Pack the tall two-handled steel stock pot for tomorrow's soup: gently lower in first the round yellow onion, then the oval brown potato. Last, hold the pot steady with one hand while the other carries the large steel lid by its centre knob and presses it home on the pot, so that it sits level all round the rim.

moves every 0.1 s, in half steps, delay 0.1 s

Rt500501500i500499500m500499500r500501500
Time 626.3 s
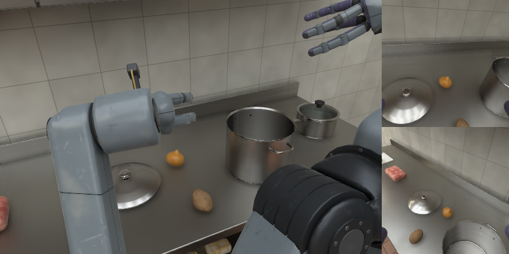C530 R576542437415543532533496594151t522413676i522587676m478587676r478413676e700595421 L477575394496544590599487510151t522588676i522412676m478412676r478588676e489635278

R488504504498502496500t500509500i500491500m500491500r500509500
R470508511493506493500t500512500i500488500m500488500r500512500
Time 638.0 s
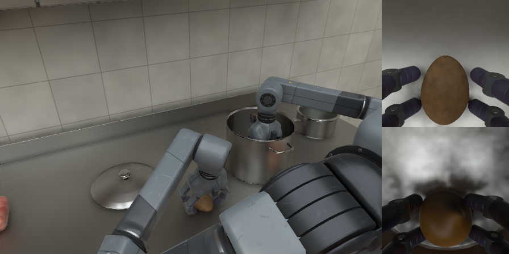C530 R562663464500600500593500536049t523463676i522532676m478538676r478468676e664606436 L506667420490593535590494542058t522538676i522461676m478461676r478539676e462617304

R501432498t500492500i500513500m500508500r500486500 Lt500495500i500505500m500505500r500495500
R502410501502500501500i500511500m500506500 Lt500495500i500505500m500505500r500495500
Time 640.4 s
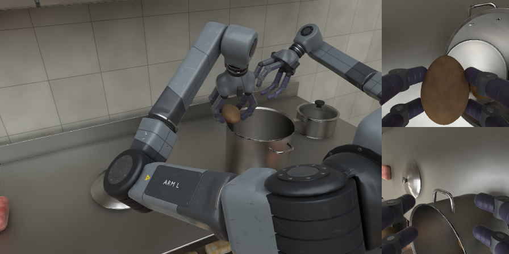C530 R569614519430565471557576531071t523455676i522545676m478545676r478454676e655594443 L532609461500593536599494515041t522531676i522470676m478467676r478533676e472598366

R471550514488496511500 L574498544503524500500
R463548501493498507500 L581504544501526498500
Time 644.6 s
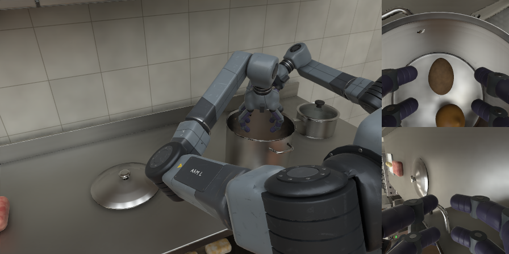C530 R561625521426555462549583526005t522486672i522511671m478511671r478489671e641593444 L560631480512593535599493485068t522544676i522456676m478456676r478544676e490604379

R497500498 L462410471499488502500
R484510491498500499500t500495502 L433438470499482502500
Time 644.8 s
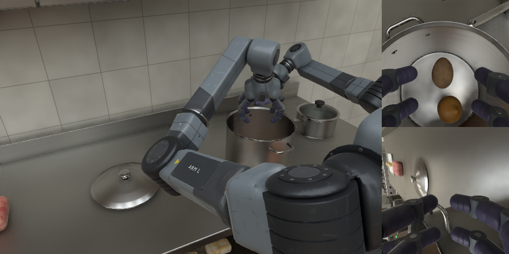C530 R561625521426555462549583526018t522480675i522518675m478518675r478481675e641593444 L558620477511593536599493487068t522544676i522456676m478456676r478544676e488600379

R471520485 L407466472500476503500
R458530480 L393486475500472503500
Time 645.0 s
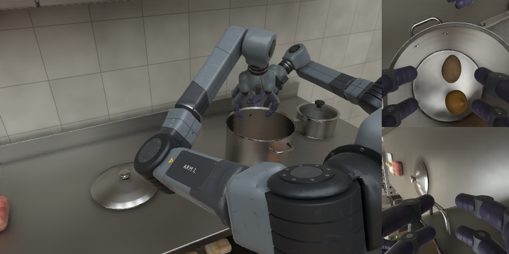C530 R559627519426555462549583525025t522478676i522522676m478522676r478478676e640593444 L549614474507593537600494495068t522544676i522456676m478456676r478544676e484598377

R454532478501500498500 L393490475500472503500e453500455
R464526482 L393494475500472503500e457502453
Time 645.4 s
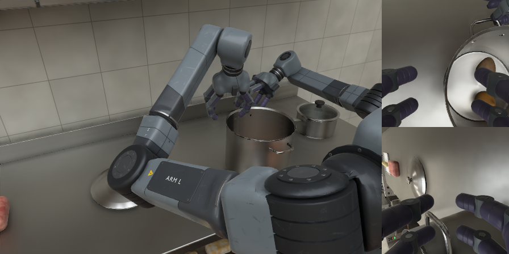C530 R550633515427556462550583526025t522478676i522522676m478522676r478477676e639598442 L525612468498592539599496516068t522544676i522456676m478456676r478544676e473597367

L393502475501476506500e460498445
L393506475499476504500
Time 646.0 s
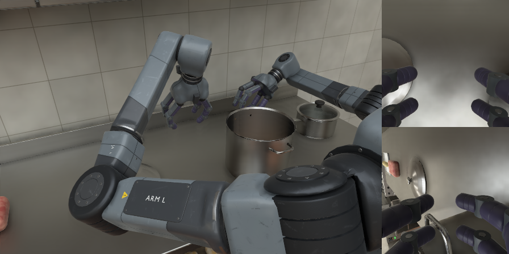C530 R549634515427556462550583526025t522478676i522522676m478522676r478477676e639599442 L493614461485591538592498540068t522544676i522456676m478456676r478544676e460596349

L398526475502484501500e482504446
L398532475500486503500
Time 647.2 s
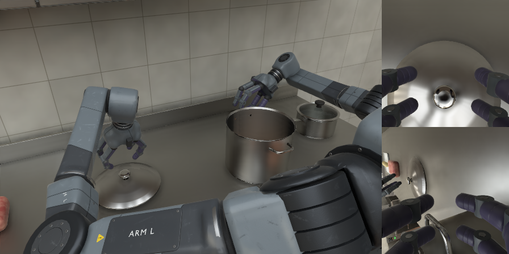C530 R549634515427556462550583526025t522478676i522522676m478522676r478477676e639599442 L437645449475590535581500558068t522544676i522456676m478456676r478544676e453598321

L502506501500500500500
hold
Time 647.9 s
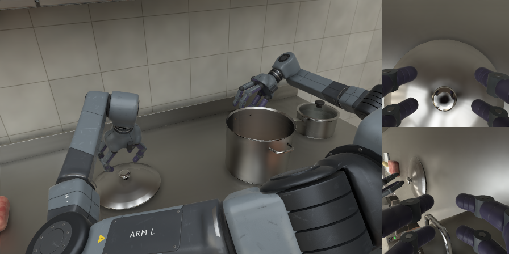C530 R549634515427556462550583526025t522478676i522522676m478522676r478477676e639599442 L437647450475590535581500558068t522544676i522456676m478456676r478544676e453599321

L499538502t500495500i500505500m500505500r500495500
L499540502t499500500i500501500m500501500r500499500
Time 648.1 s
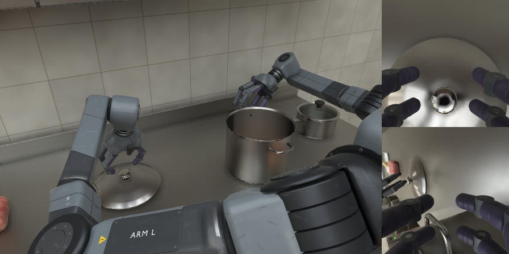C530 R549634515427556462550583526025t522478676i522522676m478522676r478477676e639599442 L437650450475590535581500558060t522540676i522460676m478459676r478540676e454600321

L499534502t500493499i500511498m500511498r500489498
L499524502t500498500i500503500m500503500r500497500
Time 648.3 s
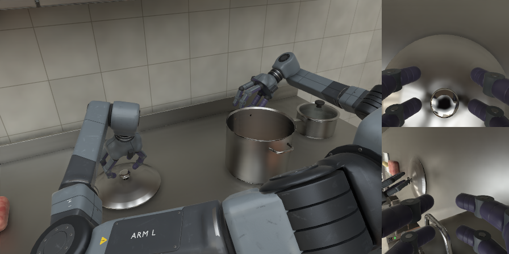C530 R549634515427556462550583526025t522478676i522522676m478522676r478477676e639599442 L437655450475591535581500559059t522539676i522461676m478460676r478539676e454601321

L499512502t500492499i500511498m500511498r500489498
Lt500501501i500497501m500497501r500503501
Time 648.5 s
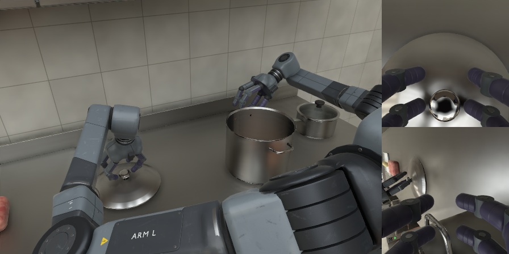C530 R549634515427556462550583526025t522478676i522522676m478522676r478477676e639599442 L437657450475590535581500559050t522536675i522466675m478466675r478534675e454601321

Lm500497501
hold
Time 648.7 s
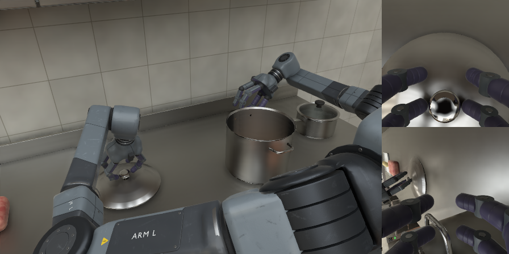C530 R549634515427556462550583526025t522478676i522522676m478522676r478477676e639599442 L437657450475590535581500558047t522534676i522467675m478467675r478533675e454602321

Rm500492501r500508501
Rm500484494r500516494
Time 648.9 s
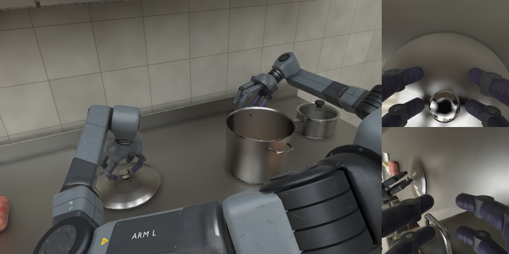C530 R549634515427556462550583526025t522478676i522522676m478522676r478477676e639599442 L437657450475590535581500558052t522536676i522464676m478464676r478536676e454602321

Rm500484494r500516494
Rm500484493r500516493
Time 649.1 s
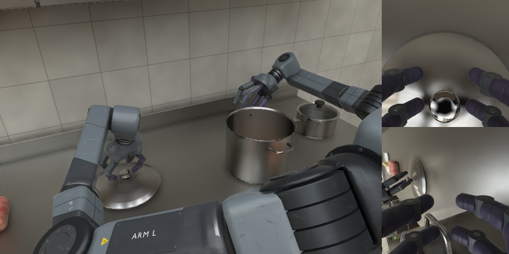C530 R549634515426556462550583526025t522478676i522522676m478513674r478485675e639599442 L437657450475590535581500558053t522536676i522464676m478464676r478536676e454602321

Rm500485493r500515493
hold
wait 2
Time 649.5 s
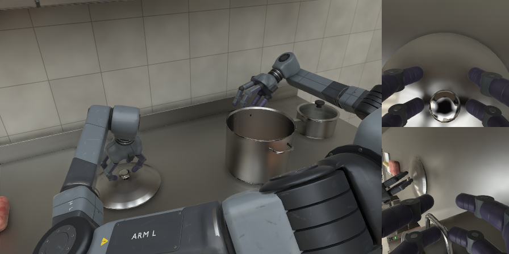C530 R549634515426556462549583526025t522478676i522522676m478512674r478485674e639599442 L437657450475590535581500559053t522536676i522464676m478464676r478536676e454602321

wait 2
Lm500508502r500492502
Lm500514498r500486498
Lm500515497r500485497
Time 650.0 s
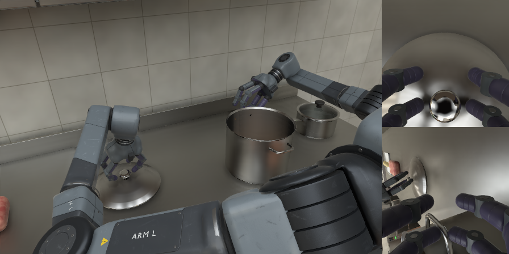C530 R549634515426556462549583526025t522478676i522522676m478512673r478485674e639599442 L436657450475590535581500559053t522536676i522464676m478465677r478535677e454602321

Lm500516496r500484496
Lm500516495r500484495
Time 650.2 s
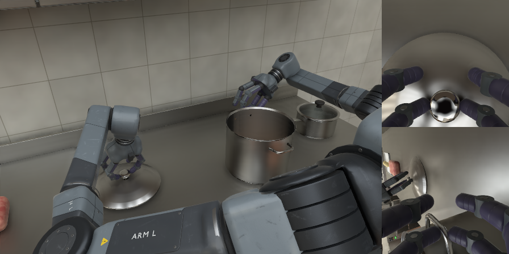C530 R549634515426556462549583526025t522478676i522522676m478512673r478485674e639599442 L436657450475590535581500559053t522536676i522464676m478472676r478528676e454602321

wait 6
L503496500
hold
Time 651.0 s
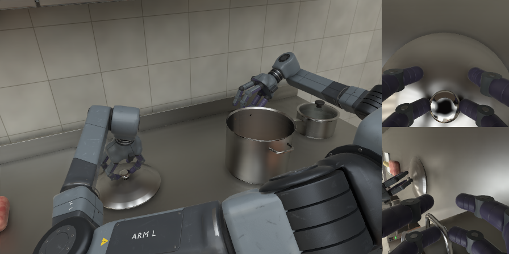C530 R549634515426556462549583526025t522478676i522522676m478512673r478485674e639599442 L437658450475590535581500558053t522536676i522464676m478473676r478527676e454602321

hold
hold
L500482500
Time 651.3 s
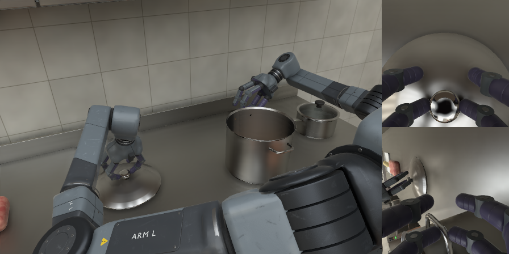C530 R549634515426556462549583526025t522478676i522522676m478512673r478485674e639599442 L437657450475590535581500558053t522536676i522464676m478473676r478527676e454602321

L502464501
L507442500500502500500
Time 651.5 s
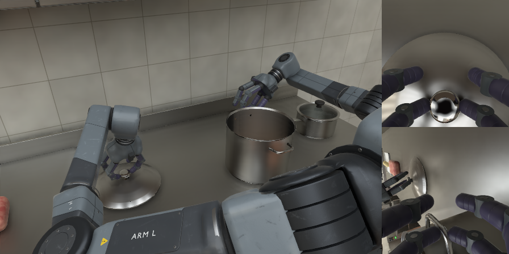C530 R549634515426556462549583526025t522478676i522522676m478512673r478485674e639599442 L437656450475590535581500559053t522536676i522464676m478473676r478527676e454601321

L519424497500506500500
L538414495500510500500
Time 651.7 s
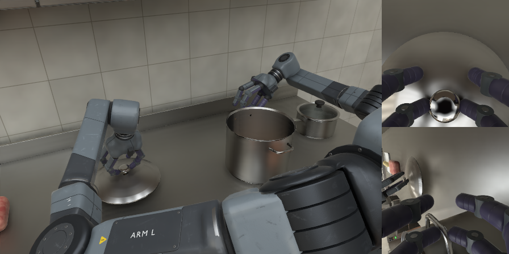C530 R549634515426556462549583526025t522478676i522522676m478512673r478485674e639599442 L437651450475590535581500558053t522536676i522464676m478473676r478527676e454600321

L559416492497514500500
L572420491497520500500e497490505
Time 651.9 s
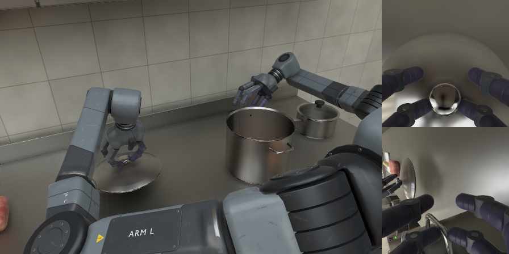C530 R549634515426556462549583526025t522478676i522522676m478512673r478485674e639599442 L441641450477590537584499555053t522536676i522464676m478479674r478521674e453597321

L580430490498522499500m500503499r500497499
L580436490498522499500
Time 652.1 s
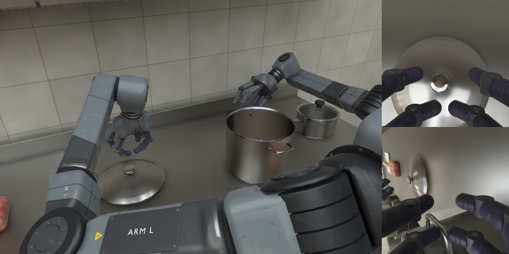C530 R549634515426556462549583526025t522478676i522522676m478512673r478485674e638599442 L449632449479590538587500549053t522536676i522464676m478487671r478513671e452596321

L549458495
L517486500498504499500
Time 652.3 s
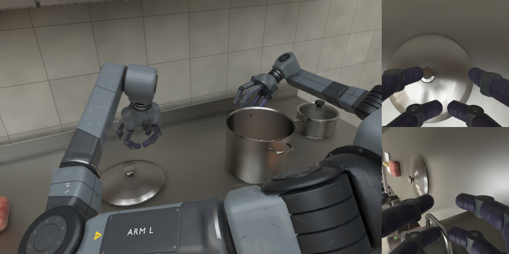C530 R549634515426556462549583526025t522478676i522522676m478512673r478485674e639599442 L458625448482590539591500541053t522536676i522464676m478488671r478512671e452595322

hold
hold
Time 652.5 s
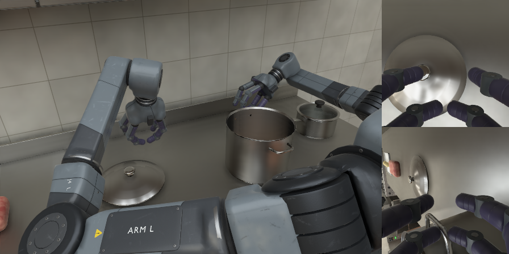C530 R549634515426556462549583526025t522478676i522522676m478512673r478485674e639599442 L460623448483590539592500540053t522536676i522464676m478488671r478512671e452594322

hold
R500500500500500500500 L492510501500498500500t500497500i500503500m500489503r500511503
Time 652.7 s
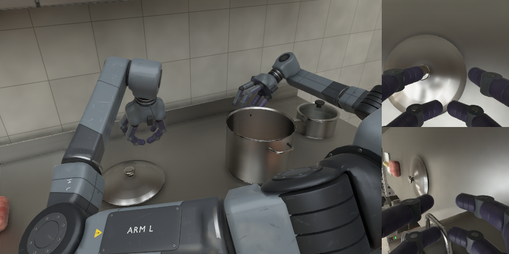C530 R549634515426556462549583526025t522478676i522522676m478512673r478485674e639599442 L460623448483591539592500540053t522536676i522464676m478488671r478512671e452595323

L481524506500494500500t500501500i500499500m500474505r500526505
L469538510500490500500i500498500
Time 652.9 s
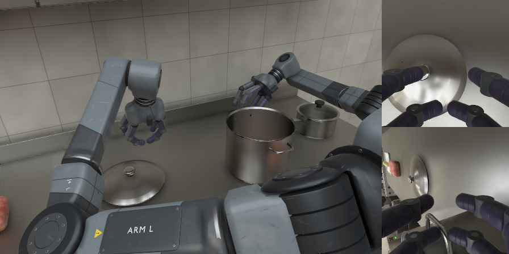C530 R549634515426555462549583526025t522478676i522522676m478512673r478485674e638599442 L459624448483590539592500540052t522536676i522464676m478486672r478514672e452595322

L460548511500490500500
L456554511500488500500
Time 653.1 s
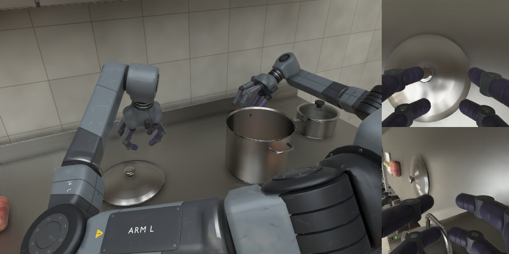C530 R549634515426555462549583526025t522478676i522522676m478512673r478485674e639599442 L456628449481591538590500544053t522536676i522464676m478468676r478532676e452596323

L456554514502488501500
L458554512502488501500
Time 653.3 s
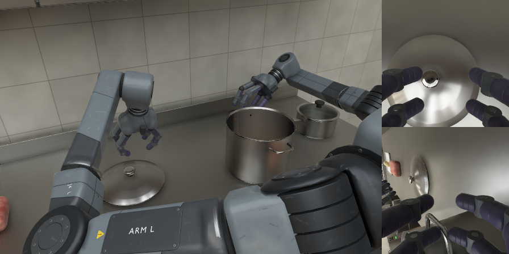C530 R549634515426555462549583526025t522478676i522522676m478512673r478485674e639599442 L451634450480591537588500547055t522537676i522463676m478463676r478537676e453597323

L460550511502488501500
L469538510502490501500
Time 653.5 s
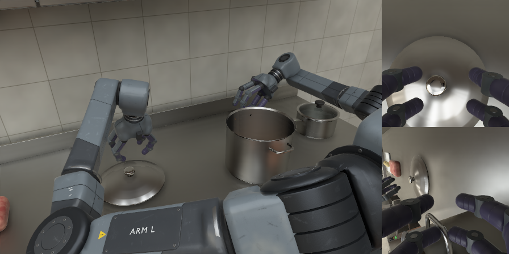C530 R549634515426555462549583526025t522478676i522522676m478512673r478485674e639599442 L446640451478591536586500551055t522537676i522463676m478463676r478537676e453598323

L478526507500494500500
L489514502
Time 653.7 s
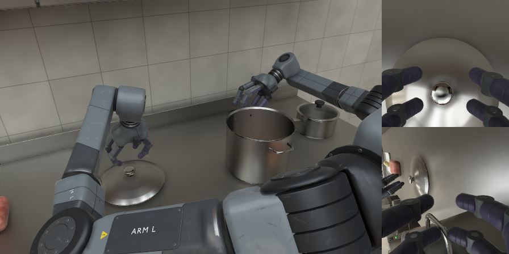C530 R549634515426555462549583526025t522478676i522522676m478512673r478485674e639599442 L443644452477591536584500554055t522537676i522462676m478462676r478537676e454600324

hold
hold
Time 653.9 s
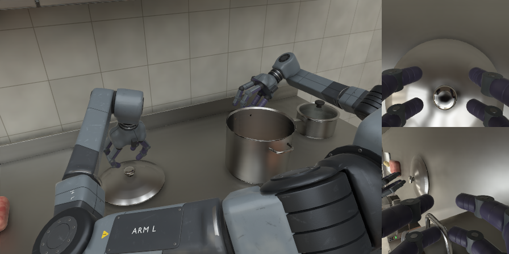C530 R549634515426555462549583526025t522478676i522522676m478512673r478485674e639599442 L441646453477591535583500556055t522537676i522462676m478462676r478537676e454600325

hold
L499514502i500501500m500501500r500499500
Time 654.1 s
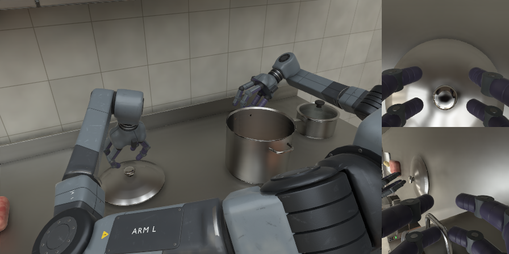C530 R549634515426555462549583526025t522478676i522522676m478512673r478485674e638599442 L441646453476591535583500556055t522537676i522462676m478462676r478537676e454600325

L498528503502498501500
L498540506
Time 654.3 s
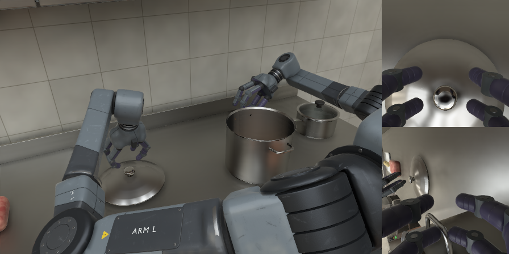C530 R549634515426555462549583526025t522478676i522522676m478512673r478485674e638599442 L441647453476591535583500556055t522537676i522463676m478463676r478537676e454600325

L498540506
L498534503
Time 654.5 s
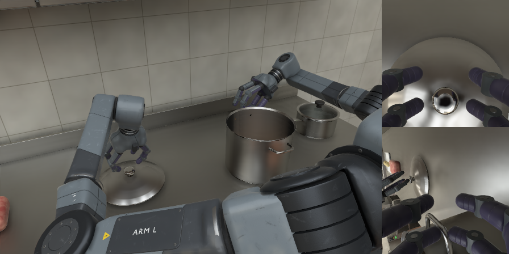C530 R549634515426555462549583526025t522478676i522522676m478512673r478485674e638599442 L440652454476590535583500556054t522537676i522463676m478463676r478537676e455601325

L499524502
L500514500
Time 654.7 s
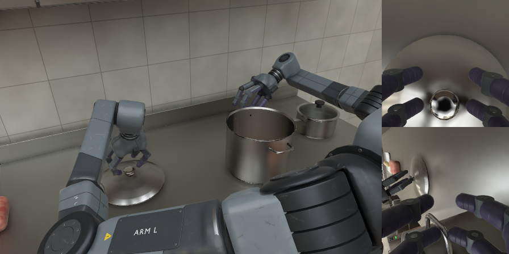C530 R549634515426555462549583526025t522478676i522522676m478512673r478485674e639599442 L440656454476590536583500556054t522537676i522463676m478463676r478537676e455603325

hold
hold
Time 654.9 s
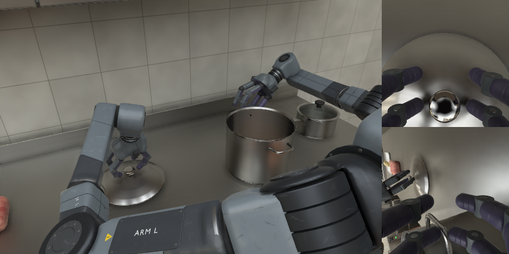C530 R549634515426555462549583526025t522478676i522522676m478512673r478485674e639599442 L440658454476590536583500556054t522537676i522463676m478463676r478537676e455603325

hold
Lm500507502r500493502
Lm500514498r500486498
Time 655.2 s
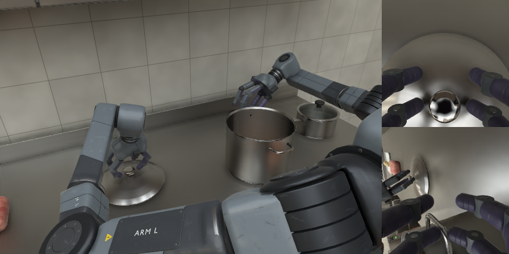C530 R549634515426555462549583526025t522478676i522522676m478512673r478485674e638599442 L440658454476590536583500556054t522537676i522463676m478463676r478537676e455603325

Lm500515497r500485497
Lm500515496r500485496
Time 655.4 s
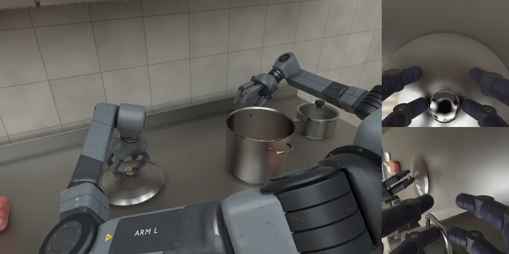C530 R549634515426555462549583526025t522478676i522522676m478512673r478485674e638599442 L440658454476590536583500556054t522537676i522463676m478471676r478528676e455603325

Lm500516495r500485495
Lr500484495
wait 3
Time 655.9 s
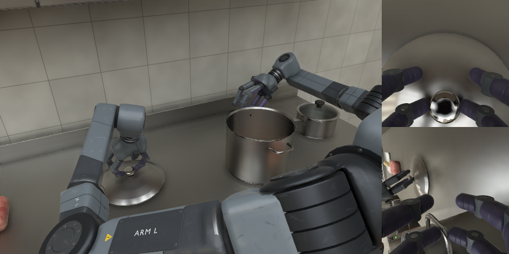C530 R549634515426555462549583526025t522478676i522522676m478512673r478485674e638599442 L440658454476590536583500556054t522537676i522463676m478473675r478527675e455603325

L500486500
L500468500
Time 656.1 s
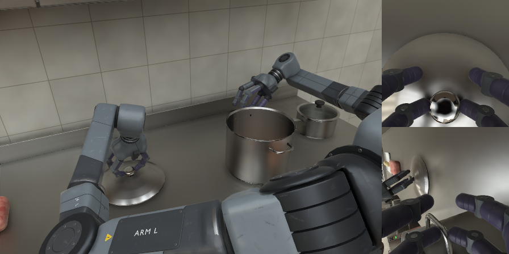C530 R549634515426555462549583526025t522478676i522522676m478512673r478485674e638599442 L440658454476590536583500556054t522537676i522463676m478473675r478527675e455603325

L504444501500502500500
L512428501
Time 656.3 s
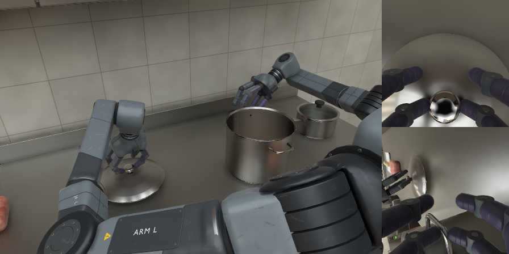C530 R549634515426555461549583526025t522478676i522522676m478512673r478485674e639599442 L440653454476590536583500556054t522537676i522463676m478473675r478527675e455602325

L524414504500504500500
L540412506500508500500
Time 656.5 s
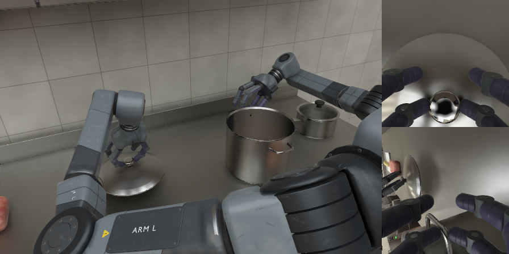C530 R549634515426555462549583526025t522478676i522522676m478512673r478485674e638599442 L442645455476590536583500555054t522537676i522463676m478473675r478527675e454600325

L554414510500510500500
L564420513498512499500
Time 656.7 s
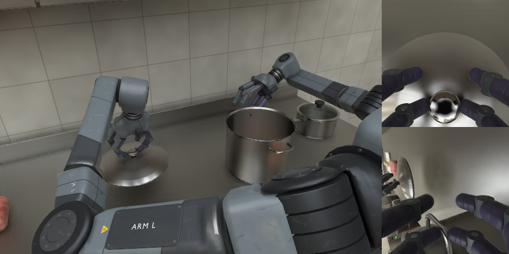C530 R549634515426555462549583526025t522478676i522522676m478512673r478485674e638599442 L446635455477590537585500552054t522537676i522463676m478473675r478527675e454598327

L573426514498514499500
L579430513500514500500
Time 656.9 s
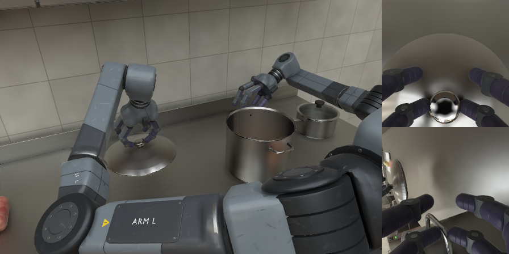C530 R549634515426555462549583526025t522478676i522522676m478512673r478485674e638599442 L454627457479590538588500548054t522537676i522463676m478473675r478527675e454596330

L583436514500516500500e510498541
L586442516498518499500
